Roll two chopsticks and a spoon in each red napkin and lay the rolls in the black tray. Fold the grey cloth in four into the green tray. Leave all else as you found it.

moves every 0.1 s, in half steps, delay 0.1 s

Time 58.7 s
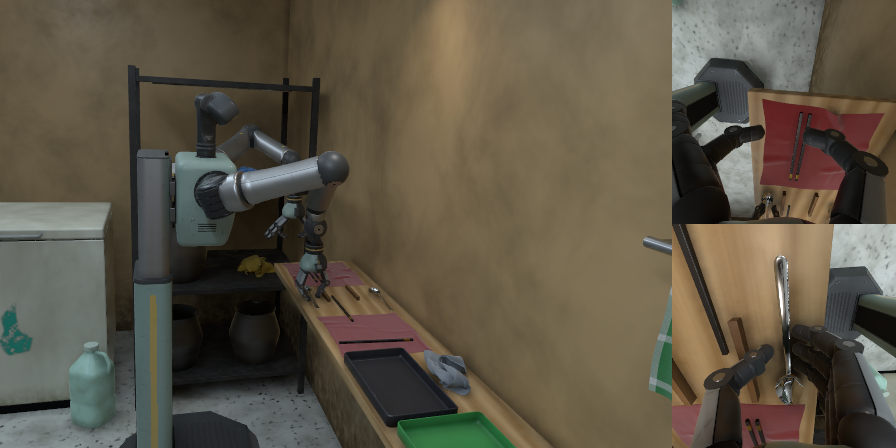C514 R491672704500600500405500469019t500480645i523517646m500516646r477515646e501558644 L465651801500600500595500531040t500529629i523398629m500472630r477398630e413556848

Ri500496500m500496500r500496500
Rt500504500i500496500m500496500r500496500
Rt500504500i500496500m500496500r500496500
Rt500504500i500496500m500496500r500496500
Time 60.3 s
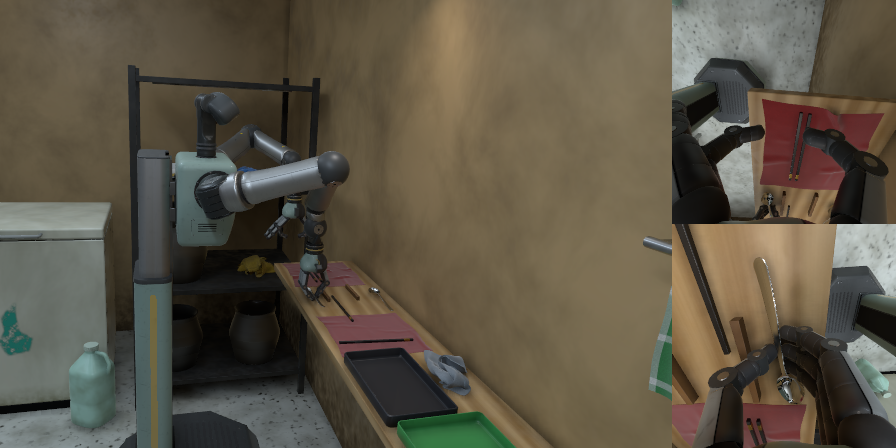C514 R491672704501600500405501469000t500485644i523504645m500503645r477503645e501558644 L465651801500600500595500531040t500529629i523398629m500472630r477398630e413556848

hold
hold
R495504497
R495496497
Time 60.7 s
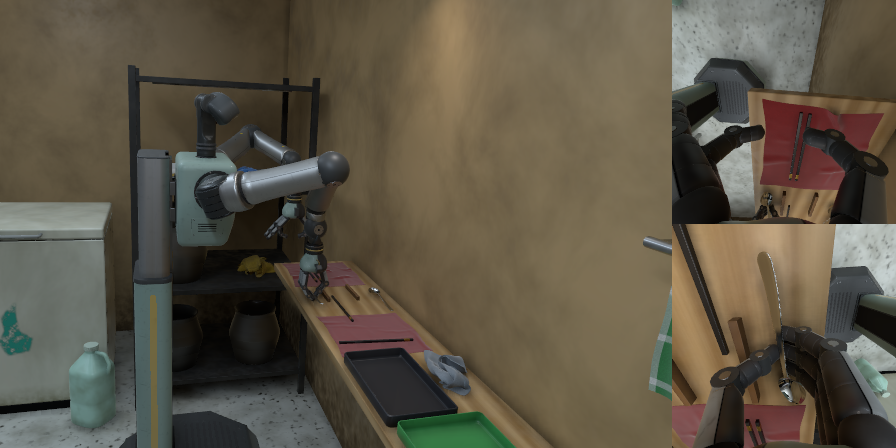C514 R491673704500600500405500469000t500488643i523503645m500503645r477501645e501558644 L465651801500600500595500531040t500529629i523398629m500472630r477398630e413556848

R496488498
R498482499t500503499i500499500m500498500
R499480497
R499480497
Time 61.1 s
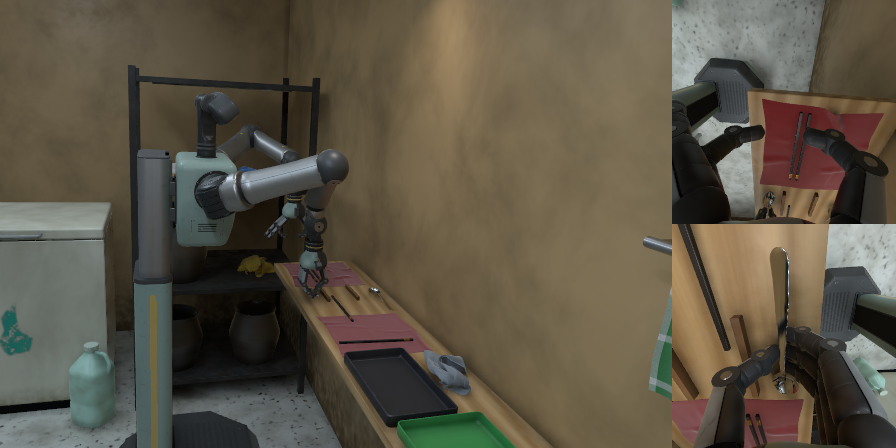C514 R490669704500600500405500469000t500489643i523502645m500504646r477501645e500557643 L465651801500600500595500531040t500529629i523398629m500472630r477398630e413556848

R498484499t500503499m500497499
R498488499
R498494499
hold
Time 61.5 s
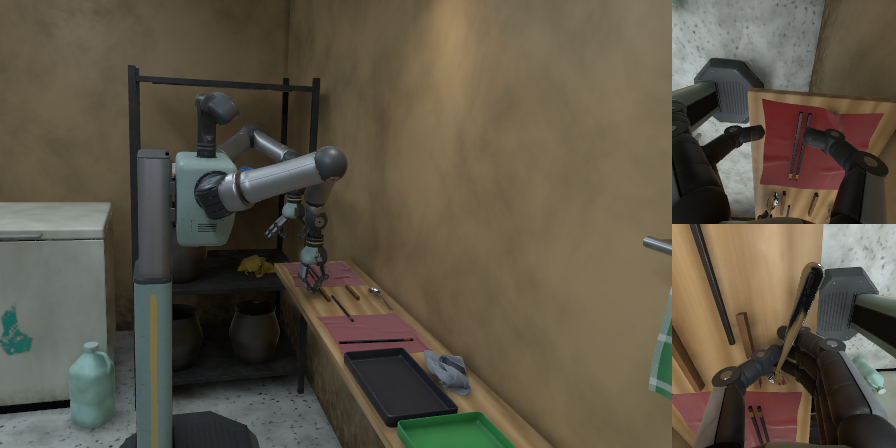C514 R490666704500600500405500469000t500489643i523502645m500504646r477501645e499554642 L465651801500600500595500531040t500529629i523398629m500472630r477398630e413556848

hold
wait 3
R496502498
hold
R498502499
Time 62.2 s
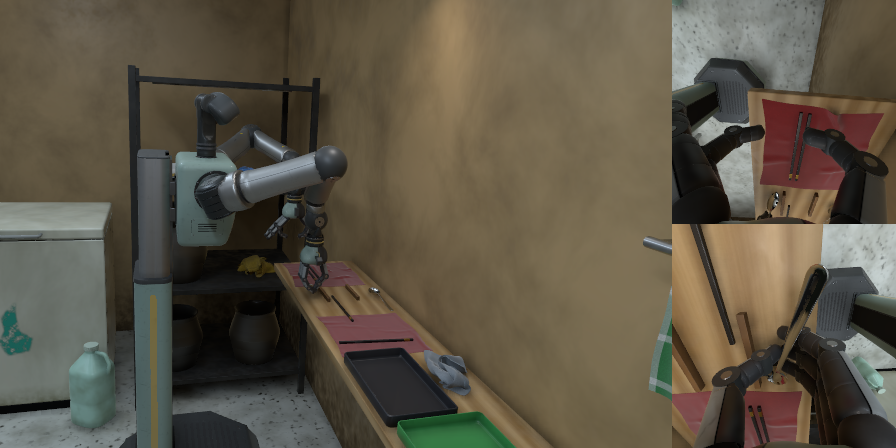C514 R490666704500600500405500469000t500489643i523502645m500504646r477501645e499554642 L465651801500600500595500531040t500529629i523398629m500472630r477398630e413556848

hold
Rt500497502i500502502m500500501r500503502
R498504499t500501502
R498508499
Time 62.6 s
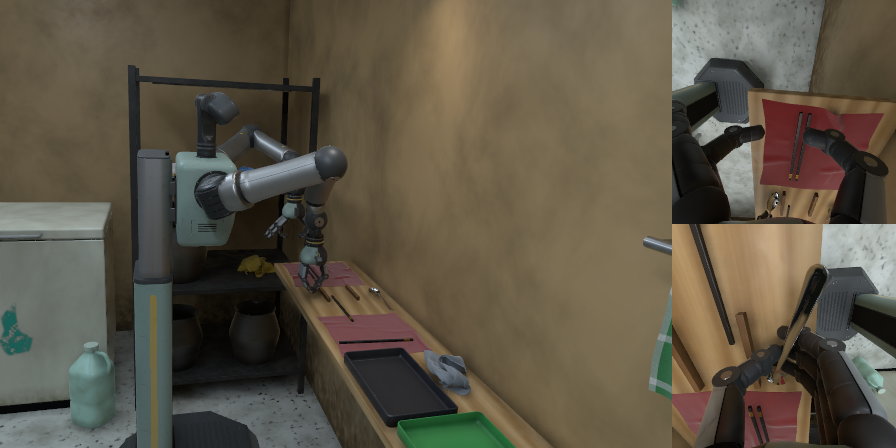C514 R490666704500600500405500469000t500488644i523503646m500504647r477502646e499555642 L465651801500600500595500531040t500529629i523398629m500472630r477398630e413556848

R498512499t500504501
R498514499t500505500
R498516499t500502499m500499499e503502508
R498516499t500505498i500498499m500497498r500498499
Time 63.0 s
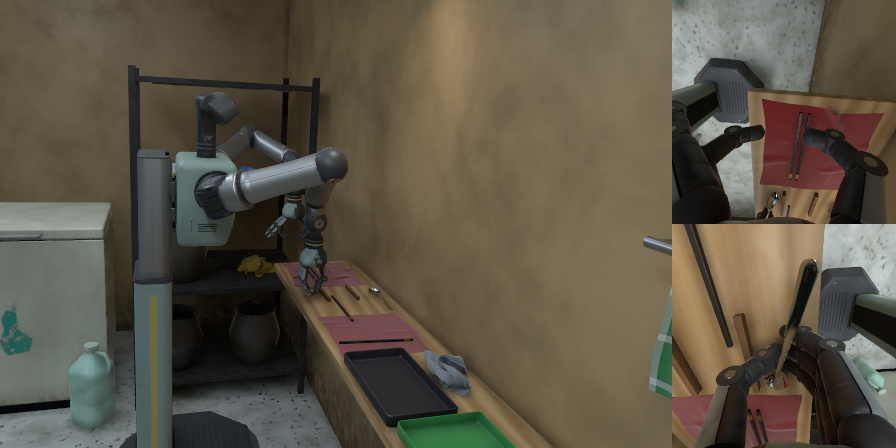C514 R490668704499600500405499469000t500490646i523504647m500505648r477504647e500556642 L465651801500600500595500531040t500529629i523398629m500472630r477398630e413556848

R498514499t500507496i500496498m500495497r500497498
R498514499t500508497
R499510497t500507497r500498499
hold
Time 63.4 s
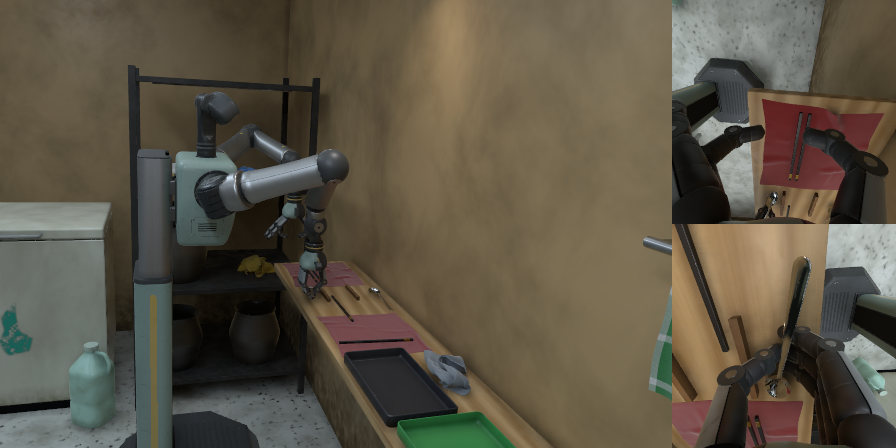C514 R490671704499600500405499469000t500492644i523501646m500506647r477501645e500557644 L465651801500600500595500531040t500529629i523398629m500472630r477398630e413556848

hold
hold
Rt500504498i500501500m500496498r500502500
Rt500496499i500509501m500503499r500509501
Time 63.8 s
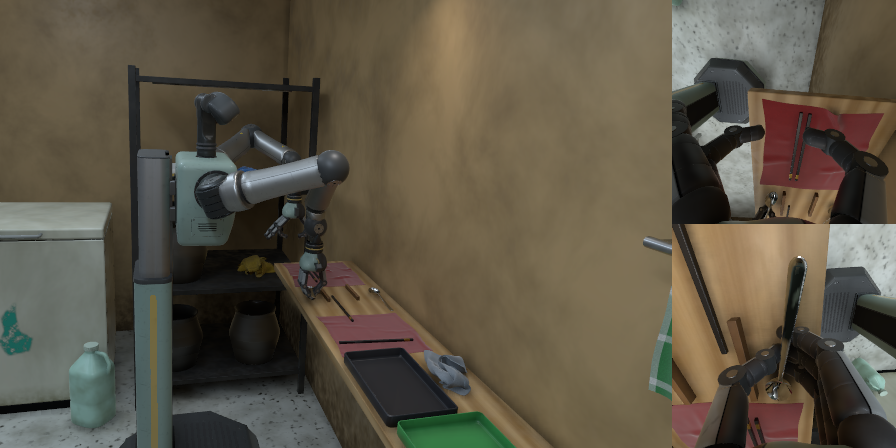C514 R490671704500600500405500469000t500493644i523501645m500506647r477500645e500557643 L465651801500600500595500531040t500529629i523398629m500472630r477398630e413556848

Rt500488500i500516501m500510499r500517501
Rt500485501i500516501m500514500r500517502
Ri500513500r500513501
hold
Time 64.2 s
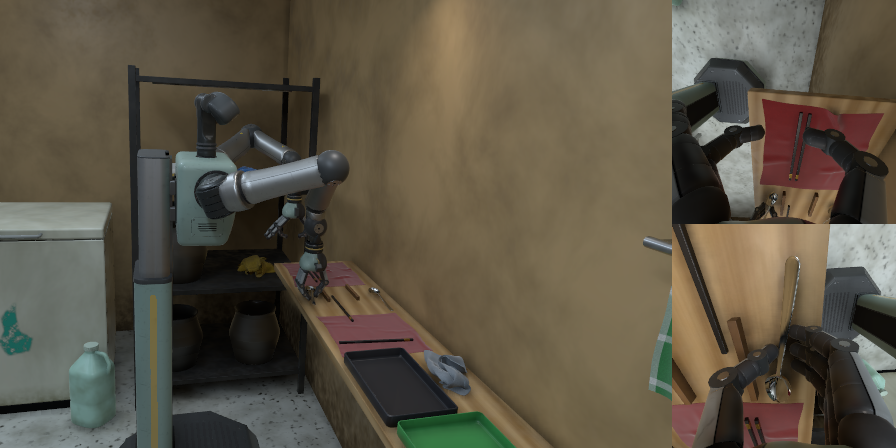C514 R490671704500600500405500469020t500480645i523517646m500518647r477518646e500557643 L465651801500600500595500531040t500529629i523398629m500472630r477398630e413556848

R498502499i500504500
hold
hold
hold
R500500500504506500500
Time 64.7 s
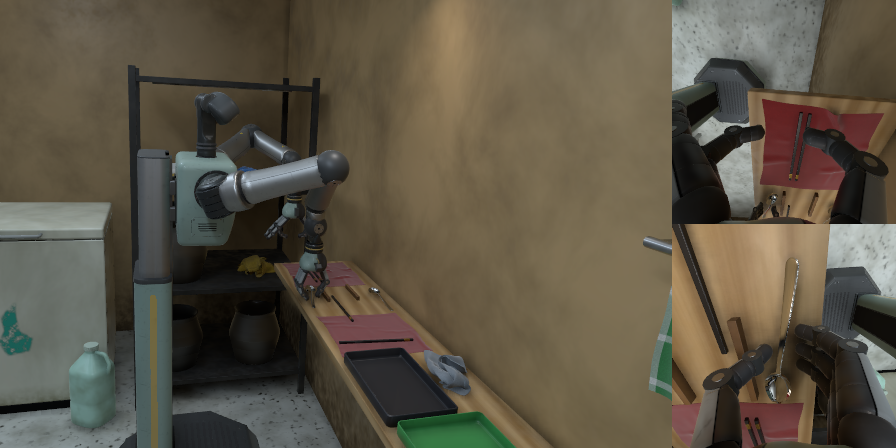C514 R490671704500600500405500469026t500477645i523521646m500521647r477521646e500557643 L465651801500600500595500531040t500529629i523398629m500472630r477398630e413556848

R500498500508514502500
R500496500511520501500
R501496498513522502500
R501498498512520503500
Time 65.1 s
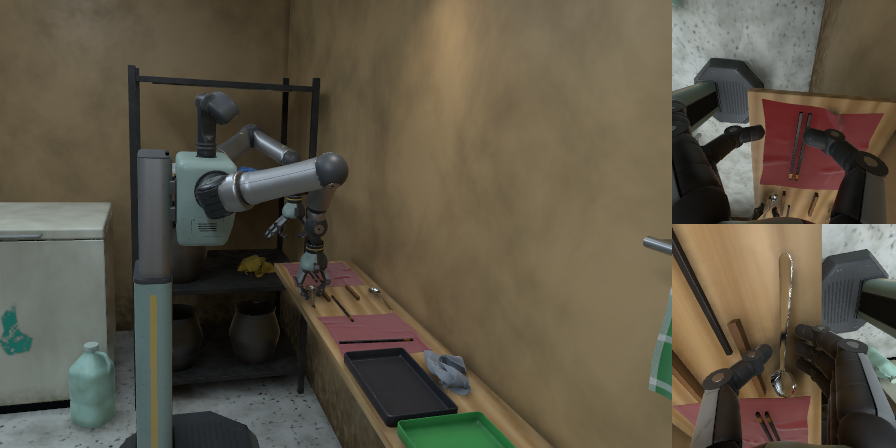C514 R491670704499600508402501483026t500477645i523521646m500521647r477521646e499559636 L465651801500600500595500531040t500529629i523398629m500472630r477398630e413556848

R500498500510516502500
R500500500505510503500
hold
R498502499500500500500
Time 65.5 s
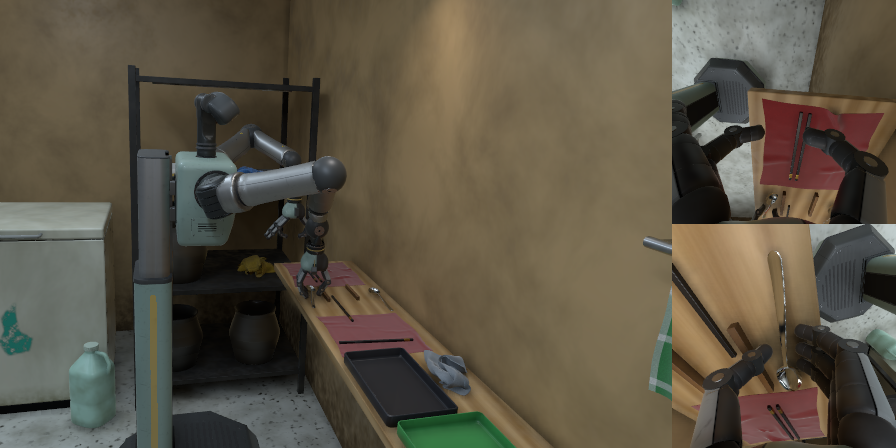C514 R491670704498599512400499491026t500477645i523521646m500521647r477521646e499560632 L465651801500600500595500531040t500529629i523398629m500472630r477398630e413556848

hold
Rt500502500i500499500m500498500r500499500
Rt500505500i500496500m500494500r500495500
Rt500505500
Rt500505500i500496500m500494500r500495500
Rt500505500i500496500m500494500r500495500
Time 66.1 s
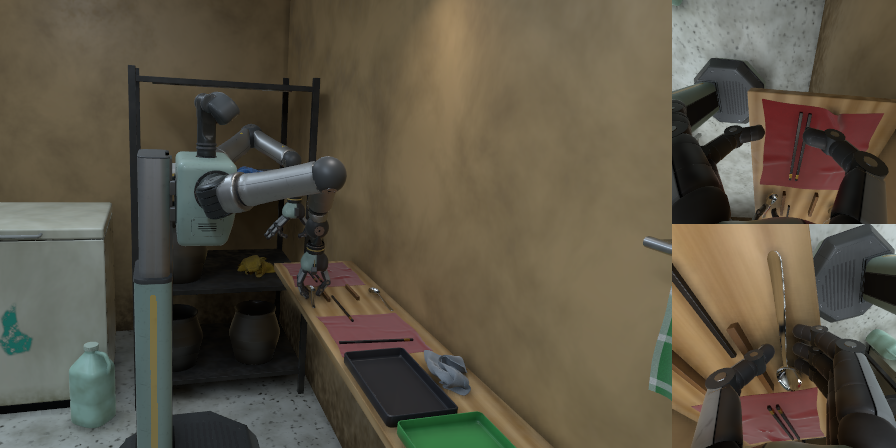C514 R491670704498599512400499490017t500481645i523518646m500516647r477517647e499561632 L465651801500600500595500531040t500529629i523398629m500472630r477398630e413556848

Rt500505500i500496500m500494500r500495500
Rt500505500i500496501m500494500r500495500
Rt500505500i500496501m500494500r500495500
Rt500505500i500495500m500494500r500495500
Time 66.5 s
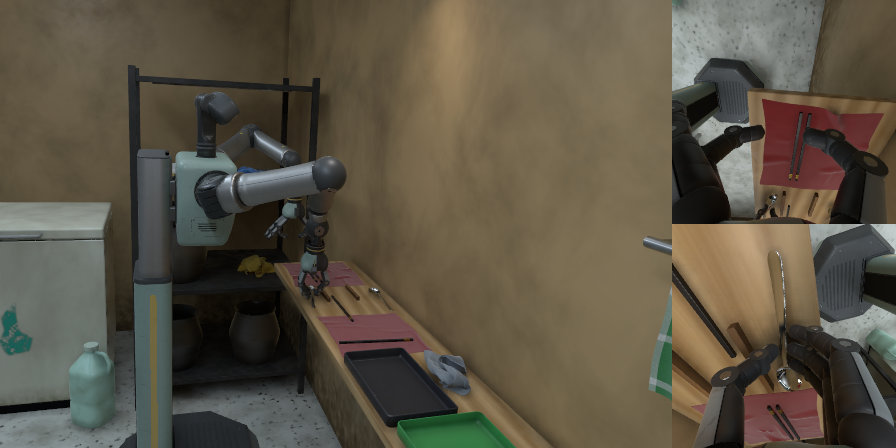C514 R491670704498599512400499490006t500486645i523514647m500510647r477512647e499561632 L465651801500600500595500531040t500529629i523398629m500472630r477398630e413556848

Rt500505500i500494500r500495500
Rt500500499i500494500m500499499r500495500
Ri500494500r500499500
Rt500505498i500499499m500495498r500499499
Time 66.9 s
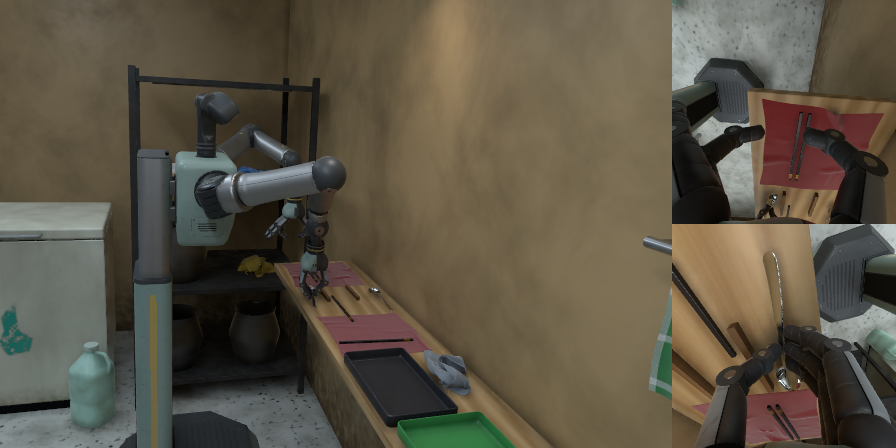C514 R491670704498599512400499490001t500489646i523508647m500507648r477508647e499560632 L465651801500600500595500531040t500529629i523398629m500472630r477398630e413556848

Rt500508497m500494498r500498498
hold
Rt500506498i500499499
hold
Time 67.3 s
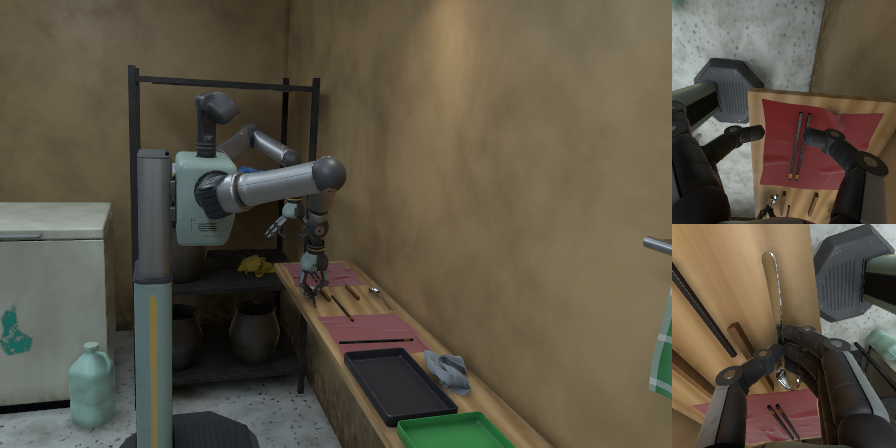C514 R491670704498599512400500490000t500491644i523507646m500506647r477506646e499560632 L465651801500600500595500531040t500529629i523398629m500472630r477398630e413556848

hold
R497496501496500498500m500496499r500499500
R498490504494500499500t500501500i500501500m500499499r500501500
R498486508492500498500t500496501i500504501m500504500r500504501
R498482508492500498500i500503501
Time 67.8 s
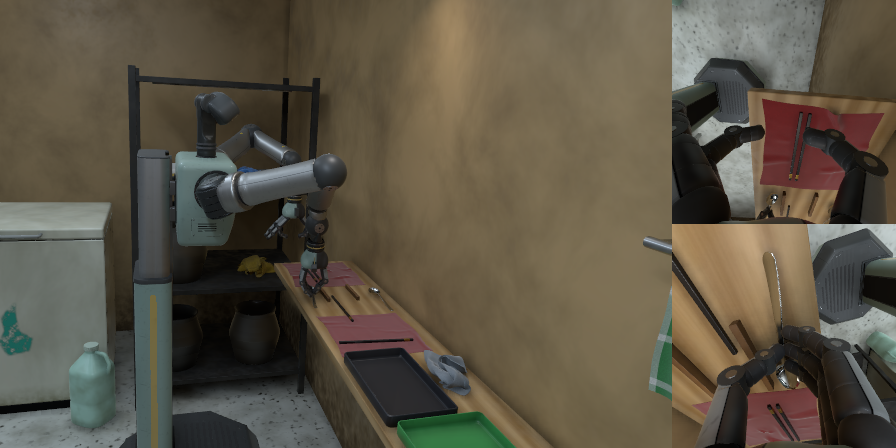C514 R491668705499600508400500490000t500491644i523508646m500507647r477507646e499558636 L465651801500600500595500531040t500529629i523398629m500472630r477398630e413556848

R497480507491500500500t500494501i500505501m500505500r500505501
R497480507491500500500t500498500i500502500m500502500r500502500
R499482506492500498500t500496500i500504500m500505500r500504500
R497486505494500499500e496478527
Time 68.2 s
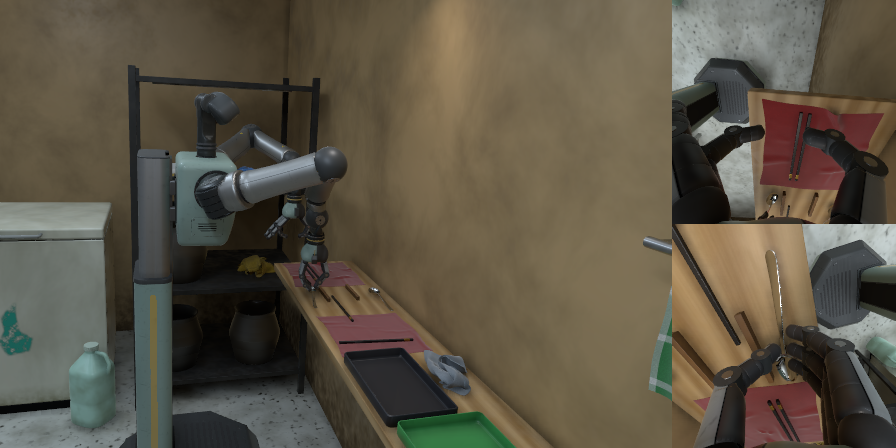C514 R491663707500600502400500491006t500487645i523512647m500511647r477511646e499554642 L465651801500600500595500531040t500529629i523398629m500472630r477398630e413556848

R497494501496500500500m500503500r500503500
hold
hold
hold
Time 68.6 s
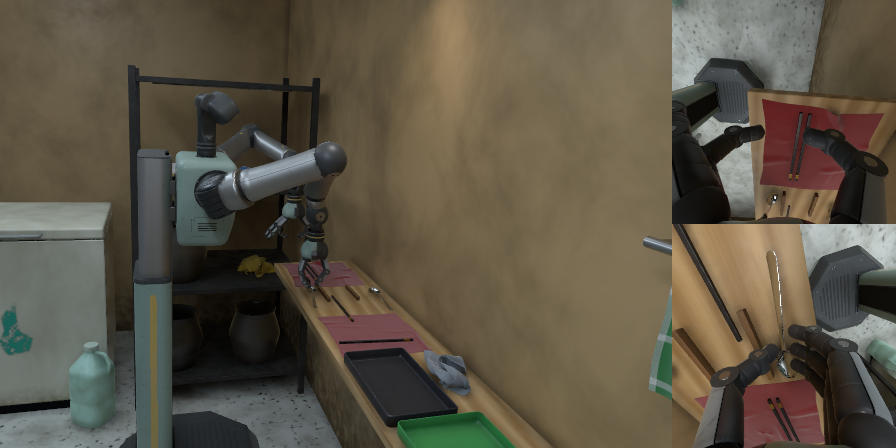C514 R491662707500600500400500491011t500485645i523514647m500514647r477514646e498552644 L465651801500600500595500531040t500529629i523398629m500472630r477398630e413556848

Rt500497501i500505501m500503501r500505502
Rt500482505i500525505m500517504r500518504
Rt500461506i500549503m500539505r500559500
Rt500452502i500568490m500551500r500568491
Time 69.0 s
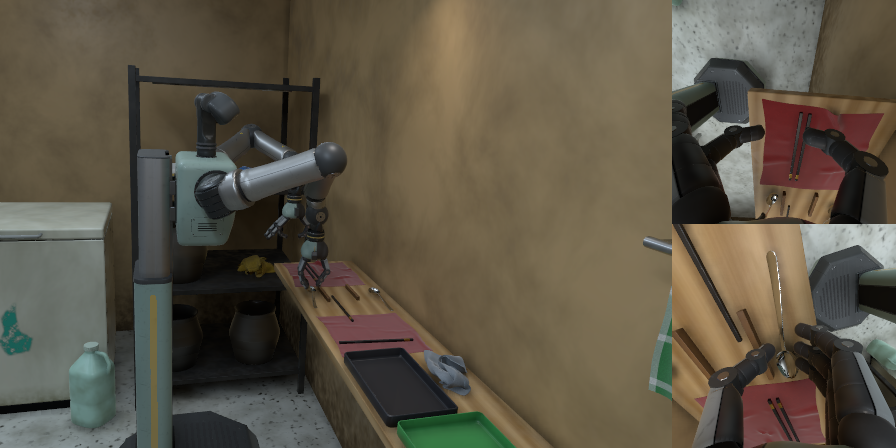C514 R491662707500600500400500491030t500476648i523528651m500524650r477526650e498552644 L465651801500600500595500531040t500529629i523398629m500472630r477398630e413556848

Rt500457496i500556484m500543495r500560482
Rr500537481
Rt500482494i500514492
Ri500513490r500510492
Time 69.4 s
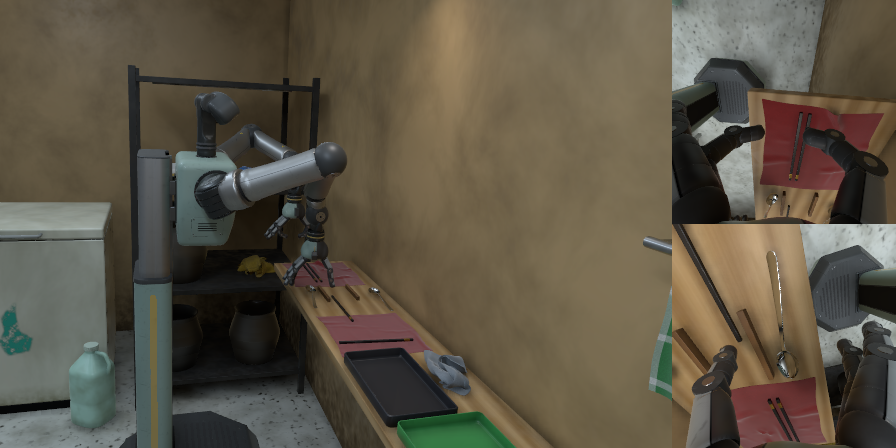C514 R491662707500600500400500491123t500431647i523591638m500572647r477597634e498552644 L465651801500600500595500531040t500529629i523398629m500472630r477398630e413556848

Rt500495498r500504496
Rt500500499m500499500
Rt500504501i500501499m500494502r500499501
R500502500t500501500i500501499m500499500r500501499
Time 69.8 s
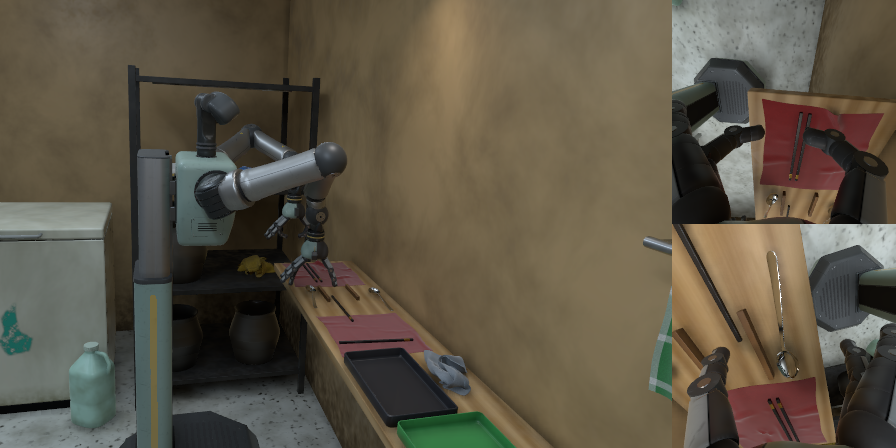C514 R491662707500600500400500491126t500426645i523602630m500573647r477602629e498552644 L465651801500600500595500531040t500529629i523398629m500472630r477398630e413556848

Rt500503500m500497500
R497504501t500504500m500497499
hold
Rt500504499m500497499
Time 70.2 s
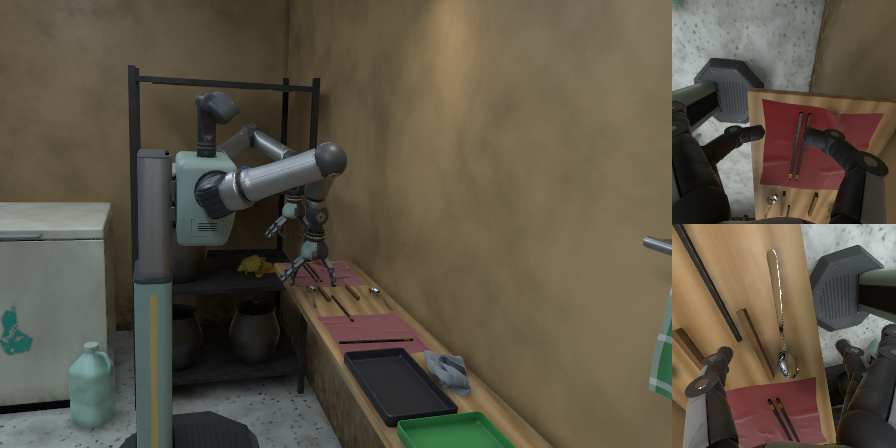C514 R491663707499600500400499491120t500430645i523602629m500568647r477602629e499552644 L465651801500600500595500531040t500529629i523398629m500472630r477398630e413556848

R500502500m500496500
R500504500500498500500t500503500m500495500
Rt500503500m500495500
Rt500503500m500495500
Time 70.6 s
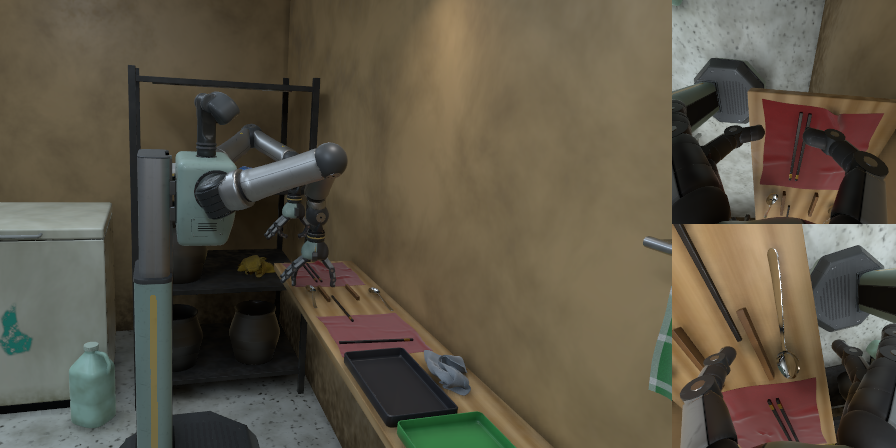C514 R491663708499600500401499490110t500434645i523602629m500562647r477603629e499552644 L465651801500600500595500531040t500529629i523398629m500472630r477398630e413556848

R497504501t500503500m500495500
Rt500506500m500495500
Rt500508500m500495500
R498504499t500510500m500495500
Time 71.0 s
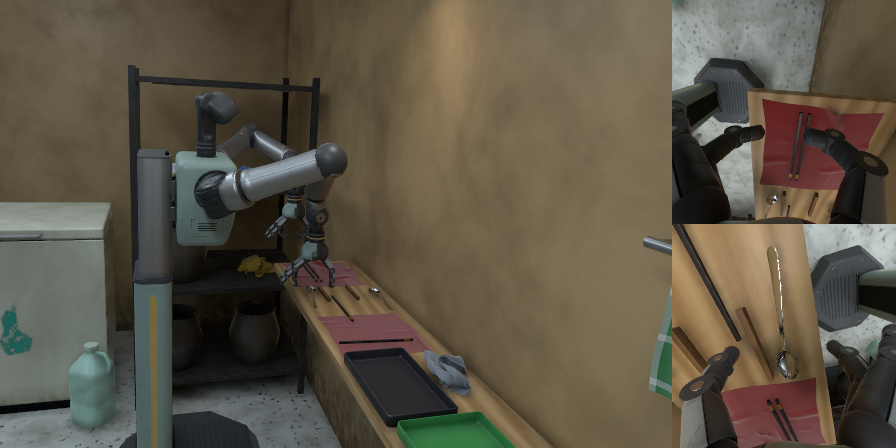C514 R491663708499600500401499490098t500440645i523602629m500556647r477603629e499553645 L465651801500600500595500531040t500529629i523398629m500472630r477398630e413556848

Rm500495500
R500504500500498500500t500507500m500495500
R499504502m500495500
Rt500499500i500499501m500494500r500499501
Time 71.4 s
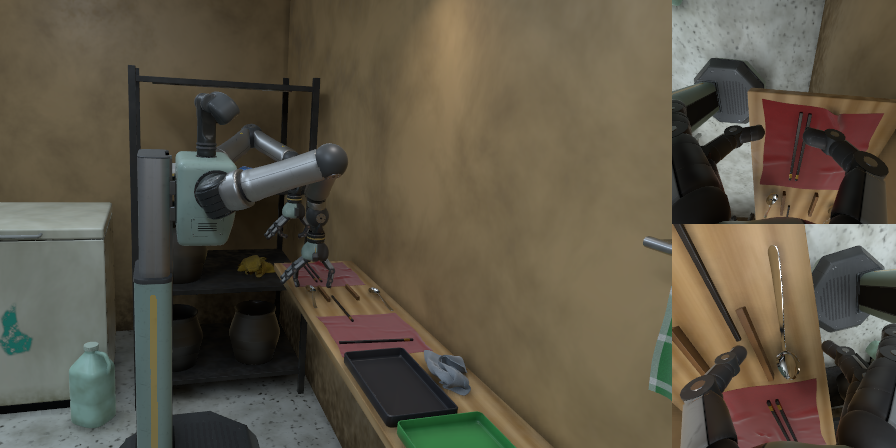C514 R491664708499600500401499489086t500447645i523602629m500551647r477603629e499553645 L465651801500600500595500531040t500529629i523398629m500472630r477398630e413556848

R498504499t500497500i500501500m500499500r500500501
R498504499t500500499m500497500
R498504499t500505500m500495499
R497504501t500508499
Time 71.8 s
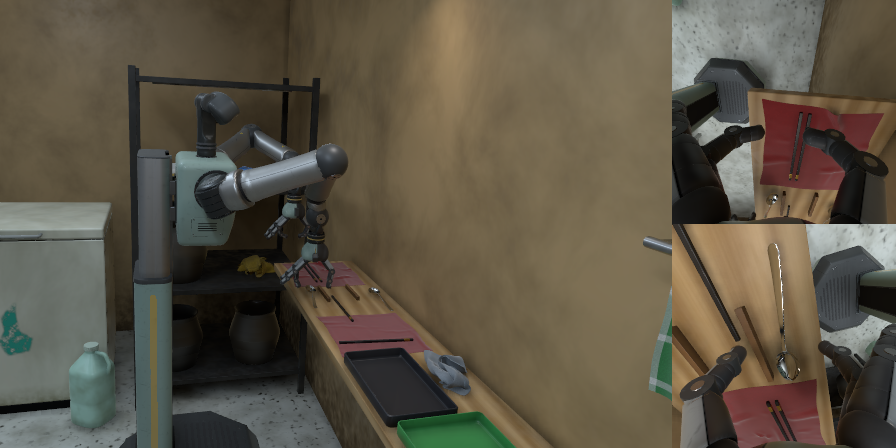C514 R491664708499600500401499489083t500447645i523603629m500547647r477602630e499553645 L465651801500600500595500531040t500529629i523398629m500472630r477398630e413556848

R497504501t500510495m500495496r500501499
R500504500499498502500t500510492i500501499m500494493
R500504500t500508492
R498506499t500506493m500496493
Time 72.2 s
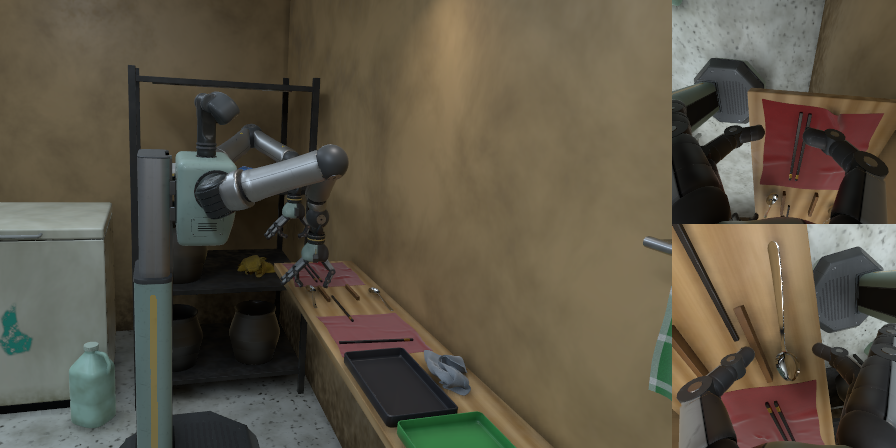C514 R491665709498600499401498488061t500459639i523601630m500538640r477601631e500554646 L465651801500600500595500531040t500529629i523398629m500472630r477398630e413556848

R498506499t500504495m500496493
Rm500496493
R500504500t500501498m500496495
R500506500t500503495m500495497
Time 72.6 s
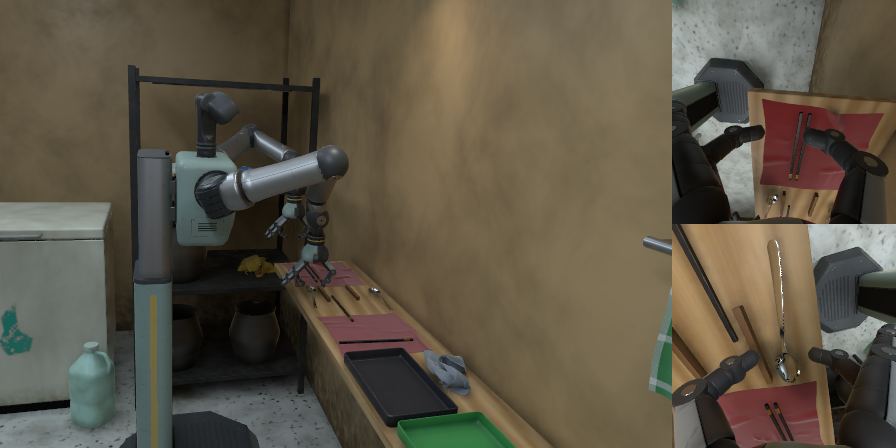C514 R491666709498600499401498488051t500464633i523601631m500533633r477601631e500554647 L465651801500600500595500531040t500529629i523398629m500472630r477398630e413556848

R498506499t500502497m500496499
R498506499t500504497m500496499
R498506499m500496500
R498506499t500503500m500495500
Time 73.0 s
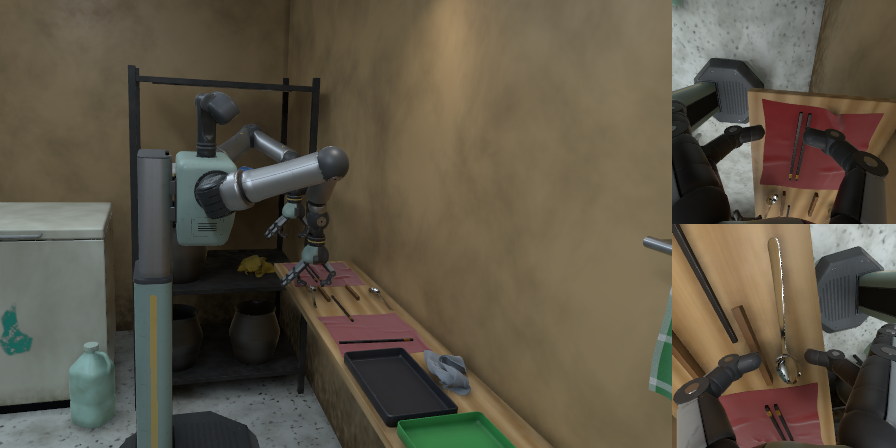C514 R491667709499600499401498488042t500468628i523601631m500528630r477601631e500555647 L465651801500600500595500531040t500529629i523398629m500472630r477398630e413556848

R498508499t500503500
R498512499499500502500t500505501m500496500
R498512499t500506500
R498514499m500497500
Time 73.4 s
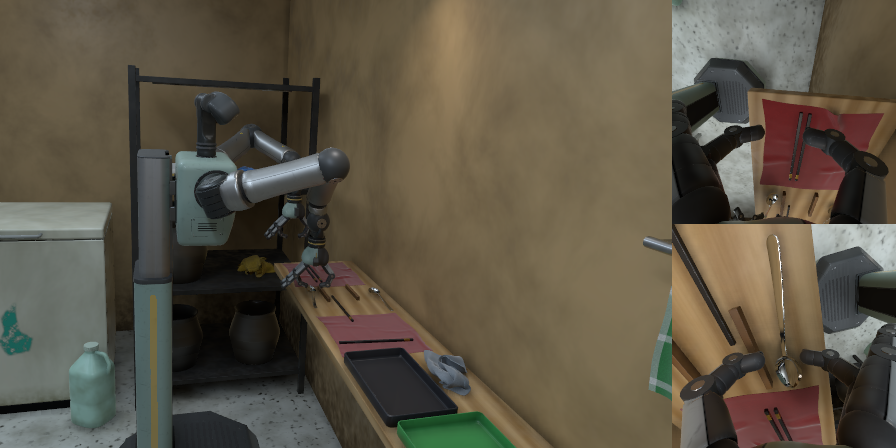C514 R491669709498600499401497488033t500472629i523601631m500523631r477601631e501557648 L465651801500600500595500531040t500529629i523398629m500472630r477398630e413556848

R499514497t500504500
R499514497t500503500m500497500
R498514499501500503500t500503500
R498514499t500504500m500497500
